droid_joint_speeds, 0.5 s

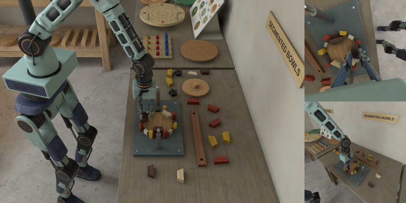R joints -10 41 -13 108 16 33 60, 504 2 90, 0 1 -100, -96 -28 -1, 23. Torso joints 440. Base. Camera 802 -863 1042, -21 69 -69, 96 29 0

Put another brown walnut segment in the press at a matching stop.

[0.02, 0.10, 0.03, -0.02, 0.03, -0.08, -0.02, 0.91, 0.000, 0.000, 0.000, 0.000]
